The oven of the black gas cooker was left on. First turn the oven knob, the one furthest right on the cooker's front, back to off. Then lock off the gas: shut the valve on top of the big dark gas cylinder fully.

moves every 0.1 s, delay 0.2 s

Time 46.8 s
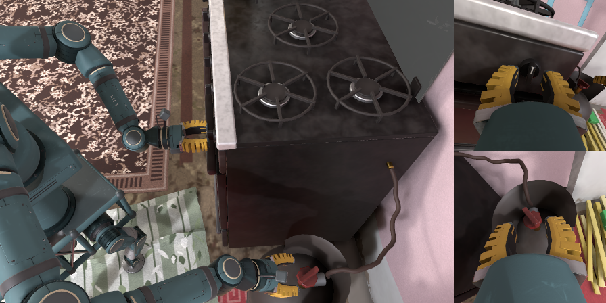C556 R543716306582555514507514401034e438642273 L483693398600500506506493400038e388654455

R519518503e523506521 L458494497500500500540
R515514503e519503518 L458491498500500500540
R511511502e514502514 L459487497500500500540
R506508502e510500510 L463485497500500500531
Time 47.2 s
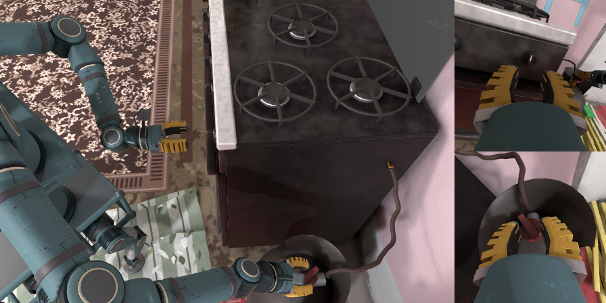C556 R551724307582555514507515401034e446646281 L466691397600500506506493400056e382655462

R500504505500501501500 L471486498
R494500508502501501500 L479489499
R491499509504502503500 L488494499
R490500509505502504500
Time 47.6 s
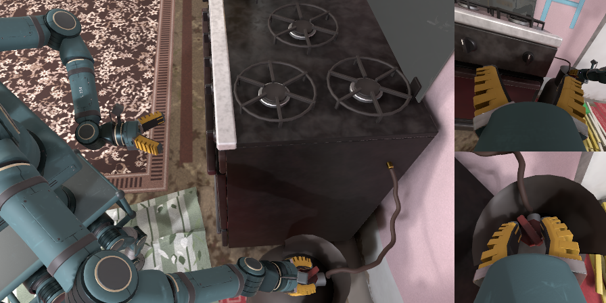C556 R552726309582556514506516401034e449645284 L453685396600500505505493400082e378653467

R490500511506502506500
R491499511507503507500
R492499513508504506500 L500499500
R494499514509505506500
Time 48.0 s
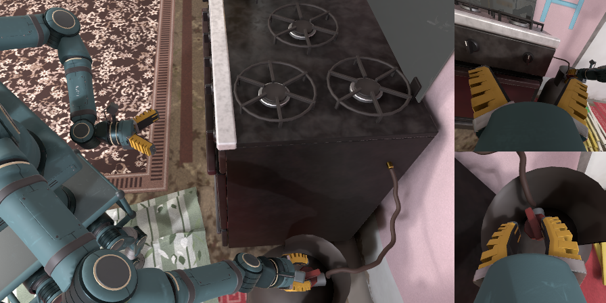C556 R549725311579560515501523403037e451640283 L452685396600500506506493400087e378653467

R495499515510507505500
R498498516510508504507
R500498516510508502500
R501498516510508502500
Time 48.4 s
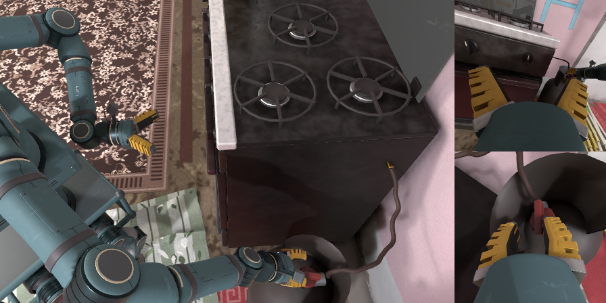C556 R548725314577563514489534407038e452637284 L452685396600500506506493400087e378653467

R503498516510510501500e505501506
R506498517510511500500
R509498516510511499500
R510498514509511498500
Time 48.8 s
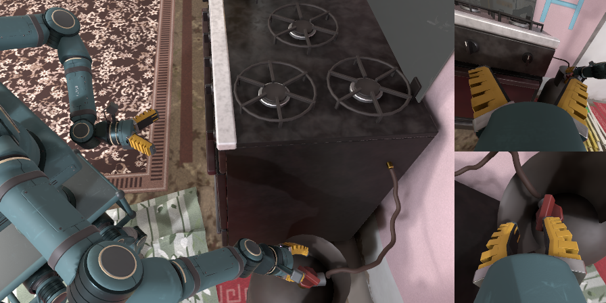C556 R549724317578562510476545414038e454638286 L452684396600500506506493400087e378653467

R511498514510511498500
R513499514510510497500
R511500510507506498500
R509502507
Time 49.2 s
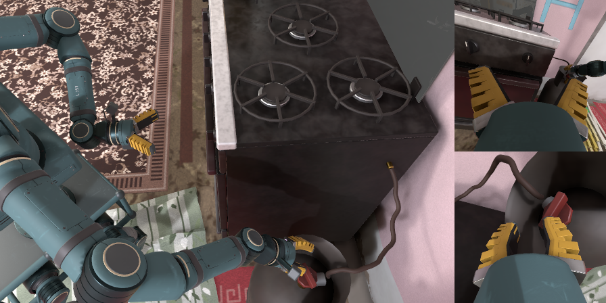C556 R552723319580560504463554424038e454640287 L452684396600500506506493400087e378653467

hold
R506502505
hold
hold
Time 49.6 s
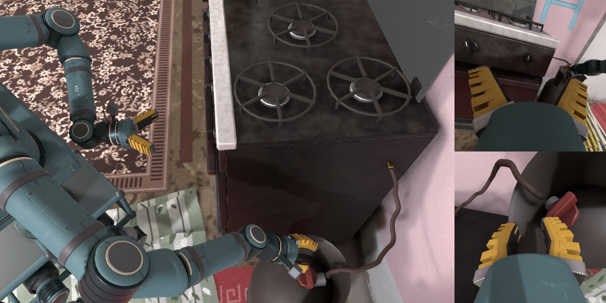C556 R553723320580560502460556427036e455642289 L452684396600500506506493400087e378653467

hold
hold
hold
L502501500
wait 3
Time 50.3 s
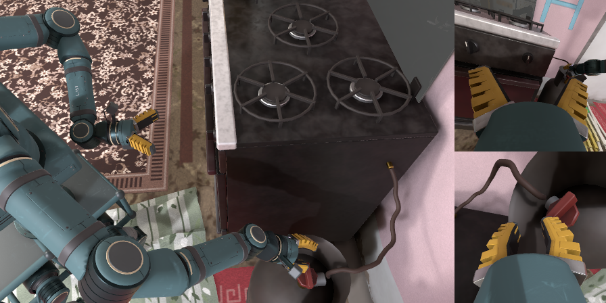C556 R553723320580560502460556427036e455642289 L452684396600500506506493400087e378653467

R499498502501499498510
R492492500501498498508e494494490
R483483497498495499500e491482483
R476474497495491499540e486471477
R471467498492488499540e483463475
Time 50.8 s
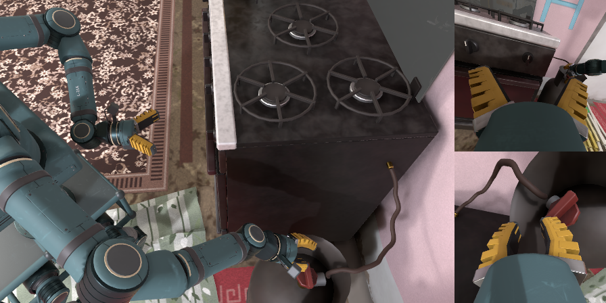C556 R551721321581559504462557427034e453638285 L453685396600500506506493400087e378653467

R468463499491486499540e483456477
R467461498490485499540
R468464498490485499500
R474471499491487499500
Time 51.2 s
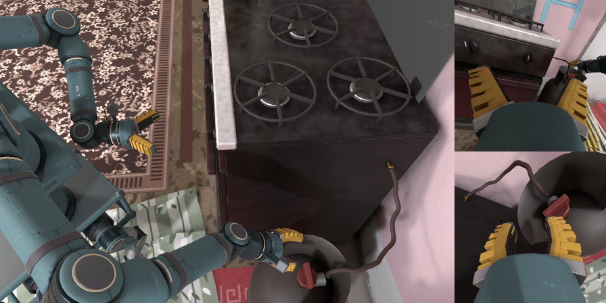C556 R539707320581558511477548415057e446621276 L453685396600500506506493400087e378653467

R482480500493489499500
R491489500496493499500
R497496500
hold
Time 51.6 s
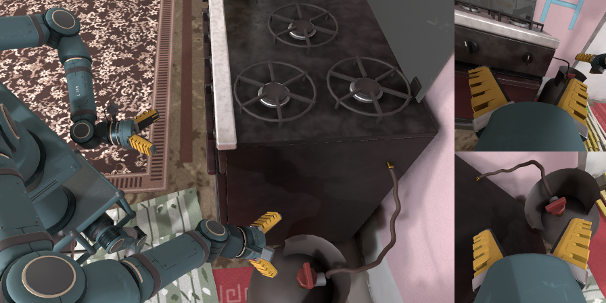C556 R530696319579559517491538408087e441611272 L453685396600500506506493400087e378653467

hold
hold
hold
hold
